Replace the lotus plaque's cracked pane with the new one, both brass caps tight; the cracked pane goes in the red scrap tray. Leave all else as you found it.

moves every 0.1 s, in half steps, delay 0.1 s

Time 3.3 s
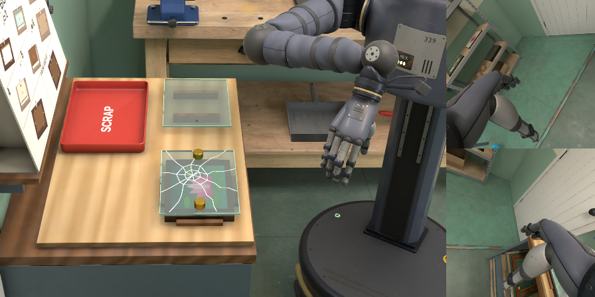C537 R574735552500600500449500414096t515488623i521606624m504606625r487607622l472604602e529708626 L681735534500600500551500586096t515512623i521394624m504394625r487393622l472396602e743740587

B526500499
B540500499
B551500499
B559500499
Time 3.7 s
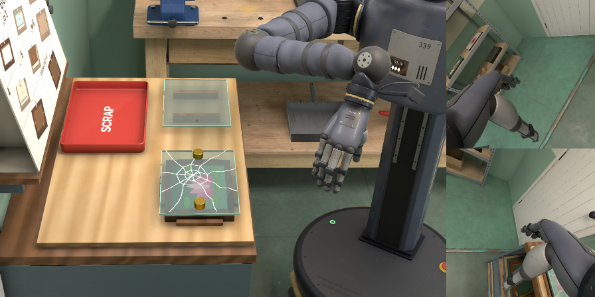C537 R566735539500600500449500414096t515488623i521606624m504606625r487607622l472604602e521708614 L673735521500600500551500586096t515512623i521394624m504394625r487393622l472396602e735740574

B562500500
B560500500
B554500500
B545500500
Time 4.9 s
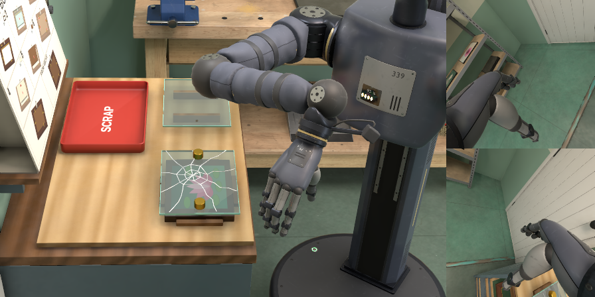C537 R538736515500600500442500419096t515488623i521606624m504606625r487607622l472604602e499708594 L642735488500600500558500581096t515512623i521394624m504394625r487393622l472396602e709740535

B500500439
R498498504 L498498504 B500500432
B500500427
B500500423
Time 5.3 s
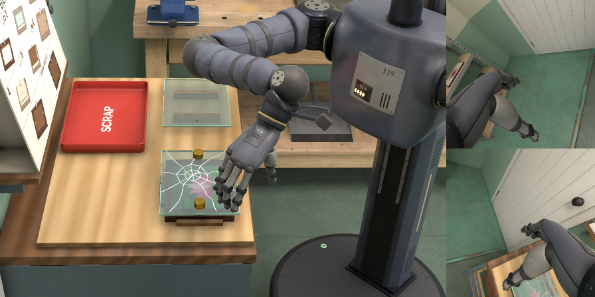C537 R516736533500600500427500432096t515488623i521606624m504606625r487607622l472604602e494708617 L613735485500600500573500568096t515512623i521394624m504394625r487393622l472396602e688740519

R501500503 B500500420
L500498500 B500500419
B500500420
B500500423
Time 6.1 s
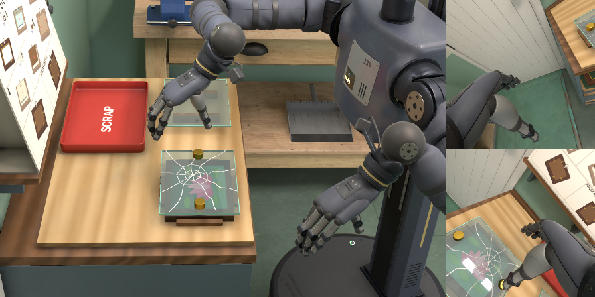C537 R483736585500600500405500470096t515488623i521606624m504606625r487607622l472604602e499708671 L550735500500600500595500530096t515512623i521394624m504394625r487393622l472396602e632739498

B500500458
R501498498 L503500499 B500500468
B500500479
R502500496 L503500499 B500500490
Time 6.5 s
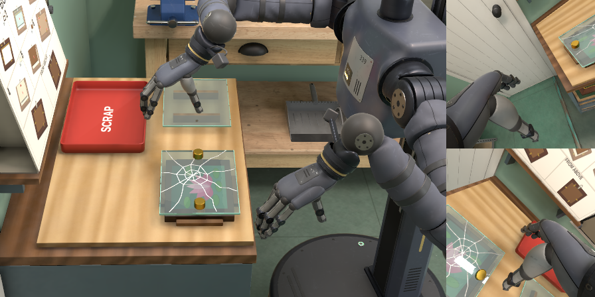C537 R479736599500600500402500480096t515488623i521606624m504606625r487607622l472604602e503708682 L537735507500600500598500520096t515512623i521394624m504394625r487393622l472396602e619740497

R502500496 L504500497
hold
hold
hold
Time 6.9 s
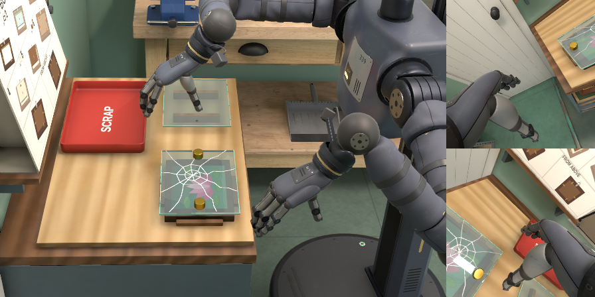C537 R479736598500600500402500480096t515488623i521606624m504606625r487607622l472604602e504708682 L537735507500600500598500520096t515512623i521394624m504394625r487393622l472396602e618740497

hold
Le489514504
Le471528508
L500500500e460538513
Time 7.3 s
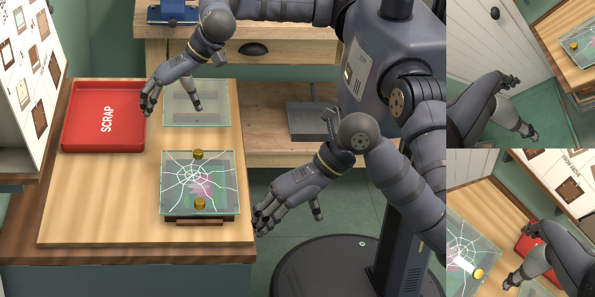C537 R479736598500600500402500480096t515488623i521606624m504606625r487607622l472604602e504708682 L537735507500600500598500520096t515512623i521394624m504394625r487393622l472396602e616743498

Le456538516
Le459534515
hold
hold
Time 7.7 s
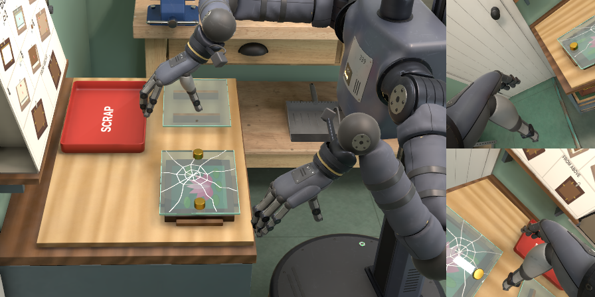C537 R479736598500600500402500480096t515488623i521606624m504606625r487607622l472604602e504708682 L537735507500600500598500520096t515512623i521394624m504394625r487393622l472396602e608750501

hold
hold
R503504499500498500500t500508501i500492501m500492500r500492500l500494503 L490504511500504500500t500492501i500508501m500508500r500509500l500506503e509490496
R508508497500496500500t500512501i500488501m500488500r500488500l500491505 L478508522500508500500t500489501i500512501m500512500r500512500l500509505e517474488
R515514496500492500500t500512501i500487501m500488500r500488500 L460514540500514500500t500488501i500513501m500512500r500512500e520452479
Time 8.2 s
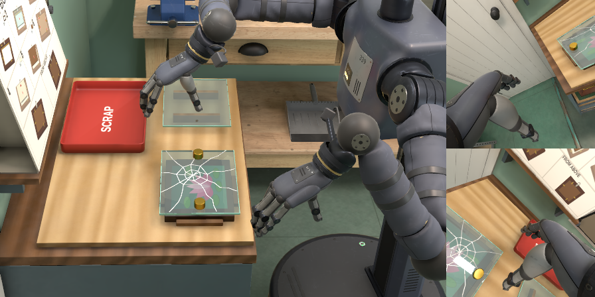C537 R479736598500600500402500479094t515492624i521600625m504602625r488602622l472601604e504709682 L536736509500600500598500518094t515508624i521400625m504398625r488398622l472399604e610747499

R521520495500490500500t500512500i500489500m500488500r500488500l501494503 L444520557500518500500t500488500i500511500m500512500r500512500l501506503e502450479
R521526493500488500500t500512500i500489500m500488500r500488500l501491503 L435524568500522500500t500488500i500511500m500512500r500512500l501509503e474464485
R524526492500486500500t500512500i500489500m500488500r500488500l501490502 L429526574501524503500t500488500i500511500m500512500r500512500l501510502e445488497
R525526490500486500500t500512500i500489500m500488500r500488500l500489501 L426528575501524503500t500488500i500511500m500512500r500512500l500511501e426514510
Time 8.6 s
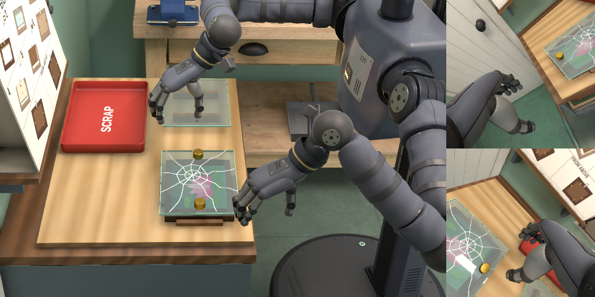C537 R483741597500600500404500472063t515508624i521585626m504586625r488586622l473590609e504712683 L524740521501600500600499504063t515492624i521415626m504414625r488414622l473410609e605739496

R525526490500486500500t500511500i500489500m500488500r500489500l500488500 L426526575501524503500t500489500i500511500m500512500r500511500l500512500e410530524
R527526491500486500500t500504500i500498500m500499500r500495500l500493500 L426526577502526501500t500491500i500505500m500505500r500505500l500510500
R526526493498486499500t501520496i500489498m500495499r500496500l500494500 L426526575502526501500t500498500i500504500m500504500r500504500l500505500
R524526492498488499500t500503500i500497500m500497500 L431526570499524502500t500498500m500502500l500502500
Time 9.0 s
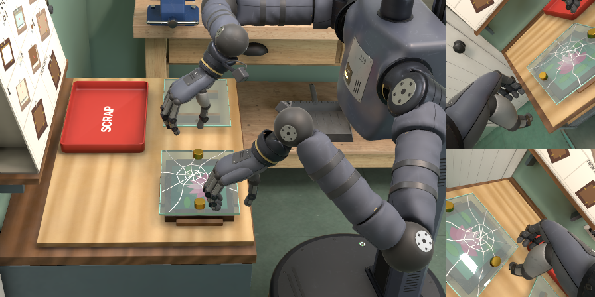C537 R489746595499600500408500462042t515519624i521575626m504576625r488575622l473578609e504715684 L509746536501600500599499486039t515480624i521426626m504426625r488425622l473424609e586745502

R521522493500488500500t501511498i500491499m500494499 L438522565499520502500t500494499i500506499m500503499
R517516493500490500500t499493501i500503500m500499500 L453516548501516503500t500498500i500501500m500501500
R511510496i500503500 L470510529501510503500
R505506498500498500500 L487506513
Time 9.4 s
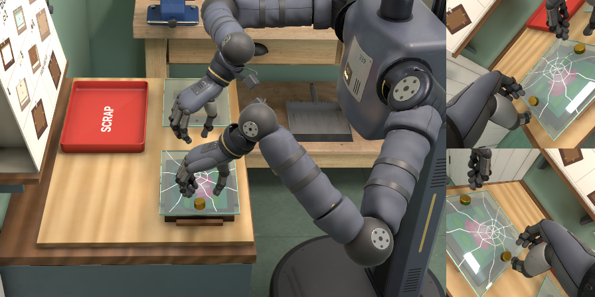C537 R493750593500600500411500455030t515526623i521570625m504572625r488573622l473575609e504717684 L497750548500600500596500472033t515477624i521429625m504428625r488427622l473425609e575749508

Rt500497501
L500498500500500500500t500501500
hold
hold
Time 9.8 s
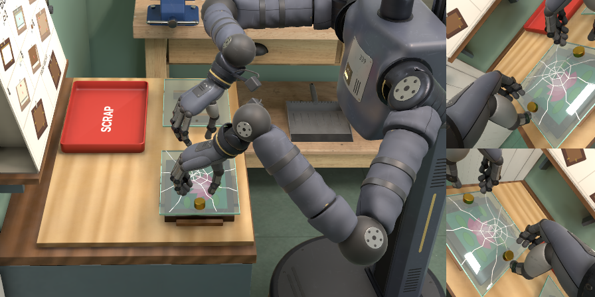C537 R493751593500600500411500454037t515521624i521572625m504572625r488573622l473575609e504717684 L495751549500600500596500471035t515478624i521428626m504428625r488427622l473425609e574749509

R502510501501546498500e499484466 L502512501500546500500
R503522499501592498500t500503500i500497500m500497500r500497500l500497500e501450427 L502522501500594500500i500501500r500503500l500503500
R502526496502614501500t501509499m500499500e509414406 L500528496500614500500t501493499i500505499m500502499
R499526497502618501500t500504500m500498500r500497500l500497500e522398399 L499528497502616501500t500497500i500504500m500503500r500503500l500503500
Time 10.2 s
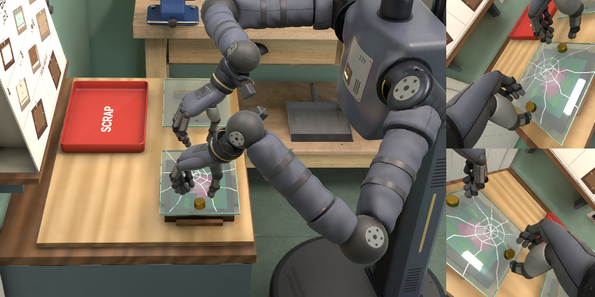C537 R494754593501600500400501494034t515522625i521571625m504571625r488572622l473574609e505708672 L496754550500600499575499434035t515479624i521429626m504428625r488428622l473426609e573748509

R496524503501614503500t500507499i500497500m500499500r500498500l500498500e529428403 L499526502500612500500t500492499i500504499m500502500r500502500l500502500
R496520503501604503500t501514496i500492498m500495499r500495500l500495500e527482415 L498522504500602500500t501483496i500509498m500505499r500505500l500506500e444472523
R499516502500578500500t500503500i500496500m500494500r500495500l500495500 L499516502500578500500t500497500i500504500m500505500r500505500l500505500e461458507
R500512500500552500500t500496501i500497501m500494501r500495500l500495500 L500512500500552500500t500503501i500502501r500505500l500505500e477460497
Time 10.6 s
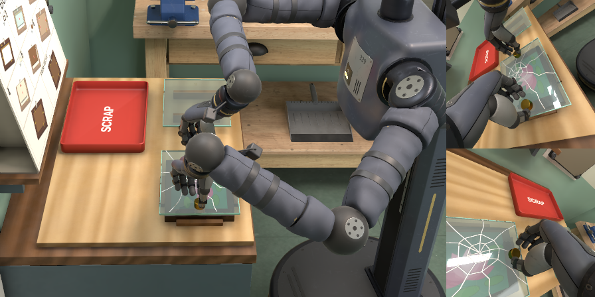C537 R494759593500600500426500567019t515533623i521565624m504568624r488567622l472569609e510701655 L496759550500600500507500400018t516467623i521437624m504432625r488433622l472431609e562742513

R499510502500528500500i500499501r500495500l500495500 L500510500500528500500t499507502i500496501m500503501r500505500l500505500e489472495
R497508501500512500500i500502500m500496500r500496500 L497508501500512500500m500504500e498486495
Rt501513497i500494498m500498499r500496500l500496500 Lt499500500i500501500m500502500e500492496
Rt503529490i499486496m500494497r500499500l500499500 Lt501484496i500510498m500503499
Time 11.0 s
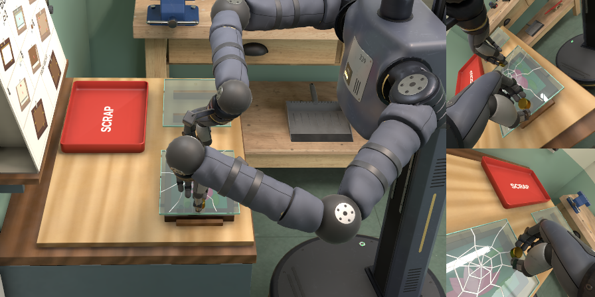C537 R493760593500600500440500580022t515527624i521565625m504562625r488562622l472564609e510703652 L495760550500600500488500401023t515474625i521434625m504437625r488438622l472437609e561738512

Rt505539483i499480493m500491496r500498500l500498500 L503498499t500495500i500503500m500502500
Rt504535484 Lt500498500m500501500r500502500l500502500
R498498504500492500500t504535484i499479492m501489496r500497500l500497500 L502498501500492500500t502485495i499509497m500505498r500503500l500503500
R497498505500450500500t503533484 L502500501500450500500t504470487i499517493m500508496
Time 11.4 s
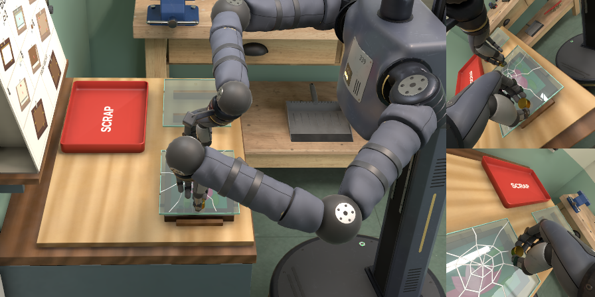C537 R494761593500600500439500579015t516533624i521564625m503562625r488559622l472561609e510703652 L496760549500600500489500401019t515470624i521435626m504437625r488440622l472438609e562738511

R497496505500406500500t503531485m501490496 L500500500500406500500t503473489i499516494
R499496506499384502500t502529487i499482493m501491496 L501498503499386502500t503476491i499515495m501508497r500501500l500501500
R497496505499380502500t501524491i499485495m501493497 L500496504499384502500t504474489i499519493m501510496r500501500
R498496504500382500500t501522492i499486495 L500496504500384500500t505470487i499520493m501511496
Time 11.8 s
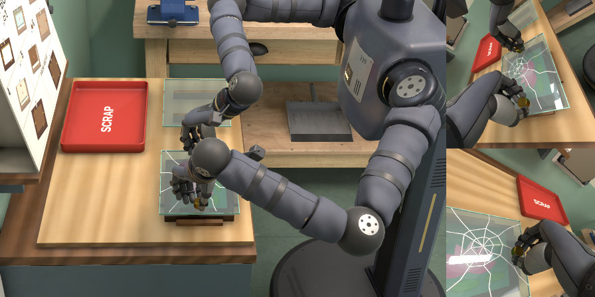C537 R494761593500600500403500525015t516533624i521563625m504561625r488557622l472559609e506697668 L496761549500600499553499415015t514467623i521436625m504438625r488442622l472440609e577740503

R498496504500386500500t500519493i499487496m501494498 L499496502502386501500t505468485i499521492e535506488
R498498504499386502500t500518494i499488496m500495498 L499496502502388501500t505469486
R498498504497386501500 L499498502502390501500t505471487i499519493
R498498504497394501500e504502572 L497498501500396500500t504474489i499518494m500510496
